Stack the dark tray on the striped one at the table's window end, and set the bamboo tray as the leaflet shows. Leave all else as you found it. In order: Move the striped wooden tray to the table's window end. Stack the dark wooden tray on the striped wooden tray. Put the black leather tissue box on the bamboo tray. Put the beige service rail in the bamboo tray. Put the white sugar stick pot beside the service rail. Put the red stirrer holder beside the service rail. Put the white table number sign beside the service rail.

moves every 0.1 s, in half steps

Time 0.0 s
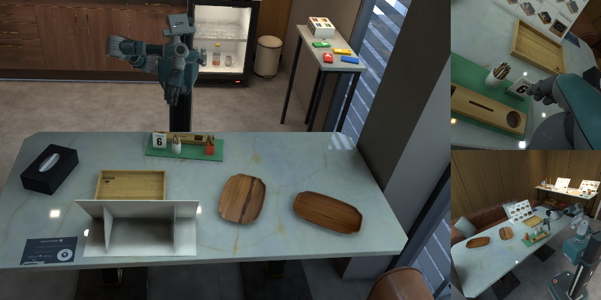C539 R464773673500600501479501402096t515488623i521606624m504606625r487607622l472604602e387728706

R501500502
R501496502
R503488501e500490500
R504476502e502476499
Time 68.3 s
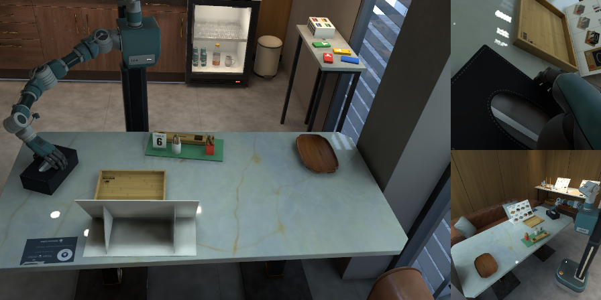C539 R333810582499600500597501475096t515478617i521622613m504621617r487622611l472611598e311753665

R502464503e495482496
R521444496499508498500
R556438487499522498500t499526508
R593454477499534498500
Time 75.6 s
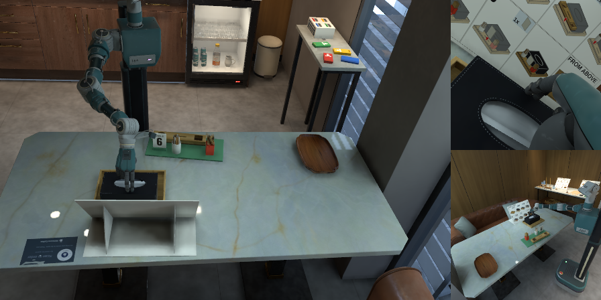C539 R427802555499600501508501400096t515487623i524605624m506607625r490540567l479538562e370750642

R507492510500498500500t500511501i500492501m500494500l500501497
R516480525500490500500t500516501i500486501m500489500
R535472546500480500500t500516501i500486500m500487500
R556472574503470501500t500514500i500488500m500487500
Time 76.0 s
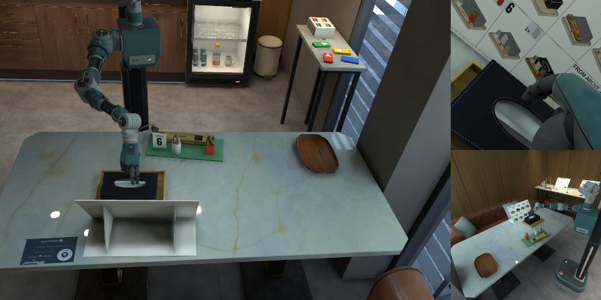C539 R432798561499600501518501402074t515503624i523591625m506595625r491540566l479539560e367750642

R571476594503462501500t500514500i500488500m500487500e478500500
R577480603503458501500t500513500i500487500m500488500
R578482604503456501500t500512500i500488500m500488500
R581486605504456502500t500508500i500493500m500488500
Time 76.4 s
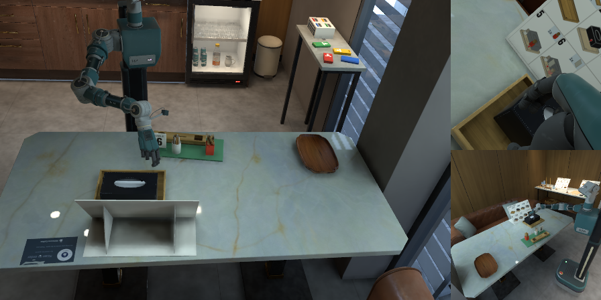C539 R448794583498600502547502412044t515519624i523576625m506579625r491540566l479539560e364751642

R581488605504456502500t500502500i500495500m500490500
R581490605506454501500t500501500i500496500m500495500e522498500
R579488606506454501500i500499500m501500500
R579488606504456502500t501512498i500494499m500496499r500500498l500500498
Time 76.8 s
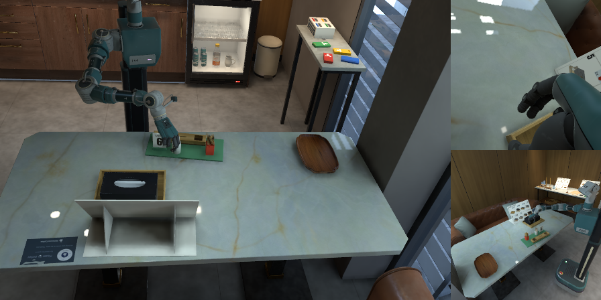C539 R464791605495600503573506432036t515521624i523572625m506573625r491540566l479539560e368751642

R581490605501456502500t500502500i500499500m500499500r499500500l500499500
R581490605501456502500t500509498i500495499m500495499r500500499l500500499
R579494606504456502500t499495501i500502501m500501501r500500501l500500501
R579498606502456503500
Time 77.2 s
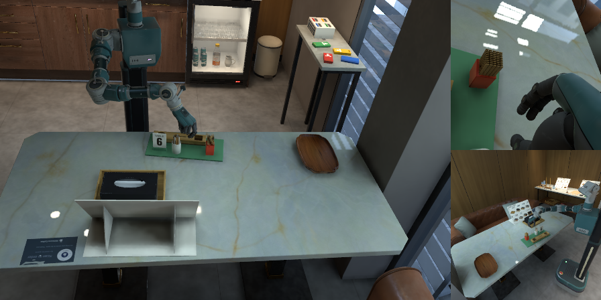C539 R481790627492600503591508459028t515526623i523569625m506570625r490540566l478539559e379751644

R580508603502458503500e566500514
R579520601501458502500
R570540593501460502500
R560566580501466502500
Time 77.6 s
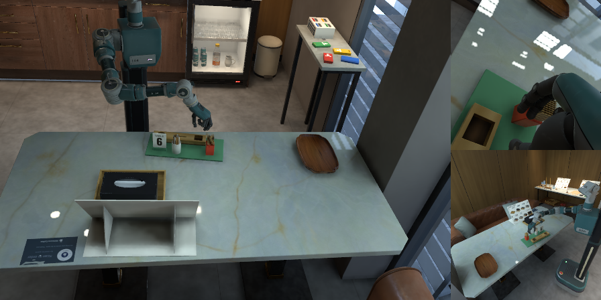C539 R496796647490599501599510489034t515522624i523571626m506571625r490540566l478539559e394753648

R542576556501476502500
R521566529
R505546511
R499522503
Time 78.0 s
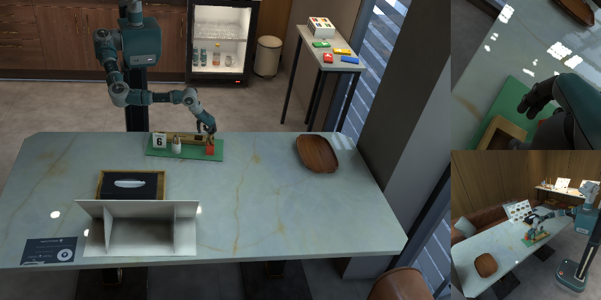C539 R501809653489599500599511496034t515522624i523571626m506571625r490540566l478539559e400760652

hold
hold
R499498503500498500500
hold
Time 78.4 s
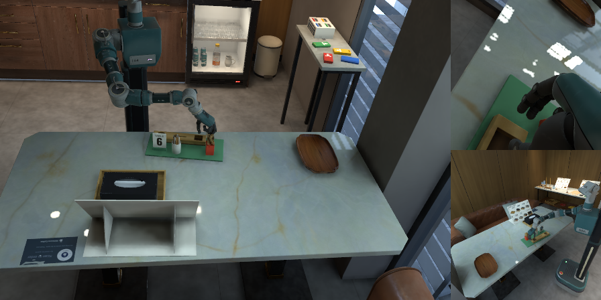C539 R500809653489599500599511497034t515522624i523571626m506571625r490540566l478539559e400760653

hold
R499520503
R501540502
R501550502e500516507
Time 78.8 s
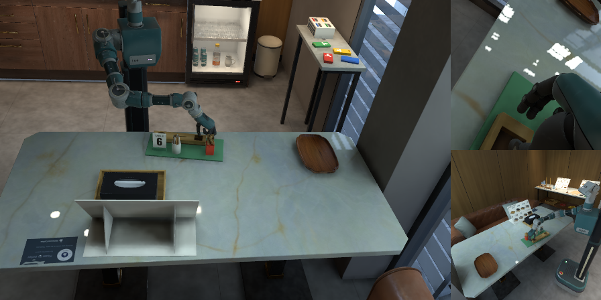C539 R501814653489599500599511497034t515522624i523571626m506571625r490540566l478539559e400762653

R500542500e499506503
R498526501e498500501
hold
R499500503
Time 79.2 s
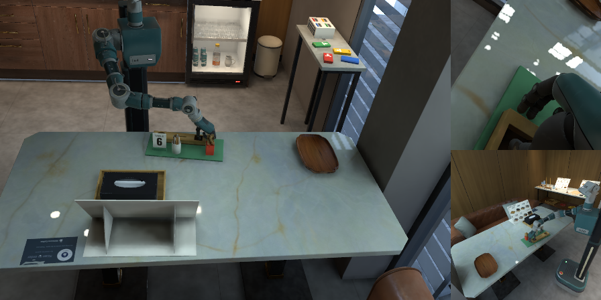C539 R500819653489599500599511497034t515522624i523571626m506571625r490540566l478539559e400763654

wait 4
R498498501
hold
hold
hold
Rt500505500i500494500m500495500
hold
Rt500505500i500494500m500494500
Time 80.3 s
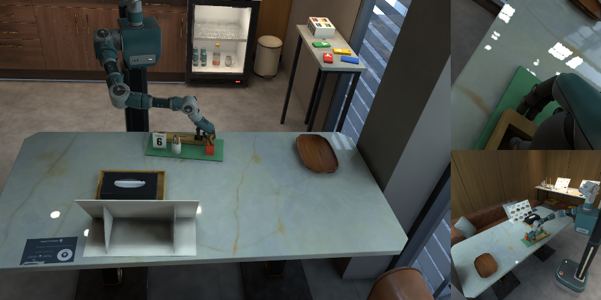C539 R500819653489599500599511497027t515525624i523567626m506567626r490540566l478539559e400763654

Rt500504500i500494500m500494500
Rt500504500i500494500m500495500
Rt500504500i500498499
Rt500504500i500500499m500501499
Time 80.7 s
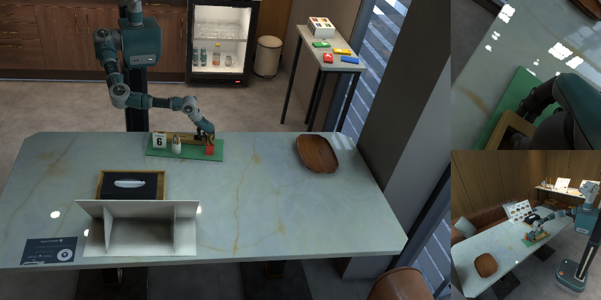C539 R500819653489599500599511497017t515530624i524562626m506562626r490540566l478539559e400763654

Rt500504500
Rt500505498i500495499m500496498
Rt502516494i499489497m500490497r500500498l501500498
Rt503526489i498484495m499485494r500500497
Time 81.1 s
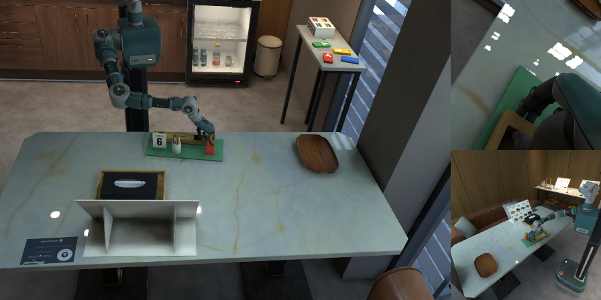C539 R500819653489599500599511497013t515532624i524560625m506561625r490540565l479539559e400763654

Rt503529488i497484494m499486494l501500497
Rr500500497
Rr500500497l501500497
Rr500500497
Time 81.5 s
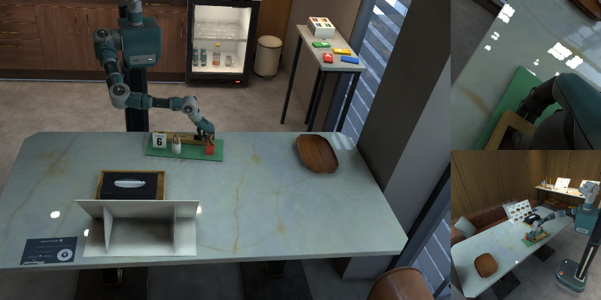C539 R500819653489599500599511497012t515533624i524560625m506560624r491540561l479539555e400763654

Rr500500497l500500498
Rr500500497l500500498
R499484503499500503500e506482494
R499460503500500507500r499501498l500501498e515452486
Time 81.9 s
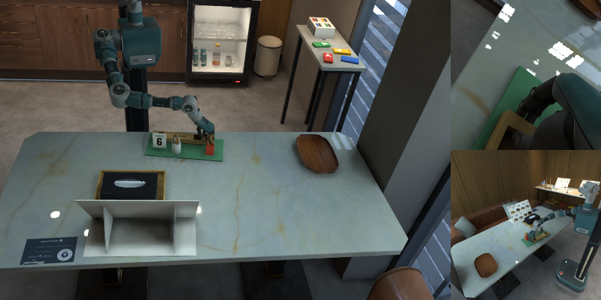C539 R500817653488599500599512497012t515532624i524560625m506560624r491540558l479539553e400762653

R499426503500500512500e521434484
R499394503500500512500e521420484
R499376503501500509500i498487495r500501499l500501499e518406483
R499368503e513406487
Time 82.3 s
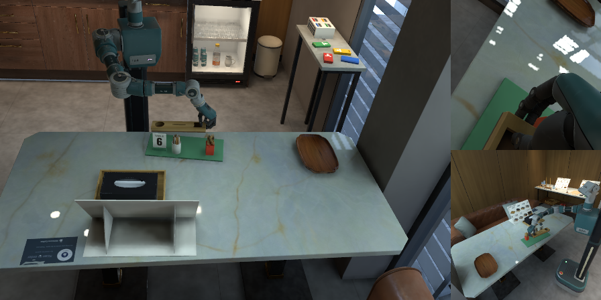C539 R500795653482598501598518497013t515531624i524559625m506559624r490541557l479541552e403745649

R499384503499500503500t504531486m500489495r500501499l500501499e504414492
R499412503e508432497
R499448503e503460501
R499476503t504530487r500502499
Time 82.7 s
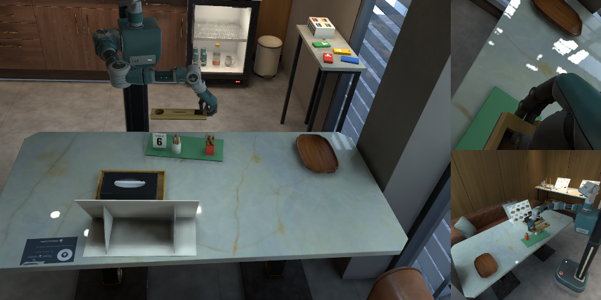C539 R500778653482598500598518497013t515531624i524558625m507559624r490542556l478541551e403731648

hold
hold
R498500501499500503500
hold
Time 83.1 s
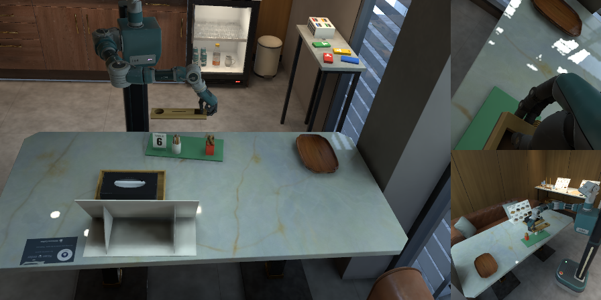C539 R500778653481598500598519497013t515531624i524558625m507559624r490543556l478541551e403731648

B500502498
B501508492
B503517483
B505527474
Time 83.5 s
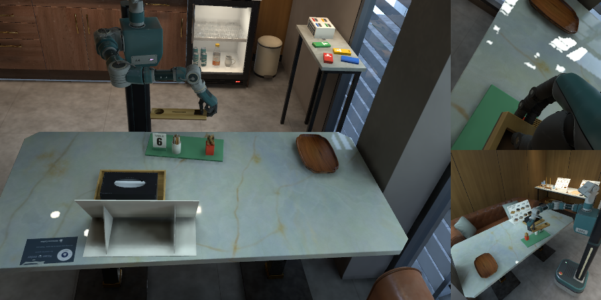C539 R501778650482598501598518493013t515531624i524558625m507559624r490543556l478541551e404730649

B507535466
B509543459
B511549452
Rt504531486 B512555447
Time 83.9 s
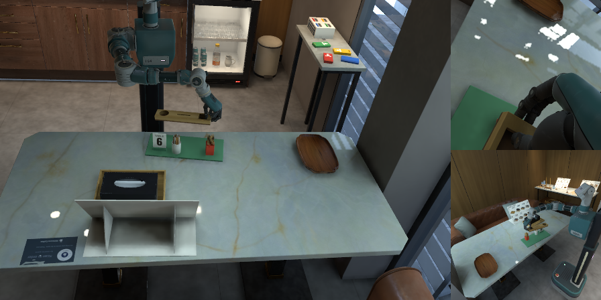C539 R506778640482598503596519481013t515531624i524558625m507559624r490543556l478541551e410731651

B513559443
B514562440
B515563437
B515563437
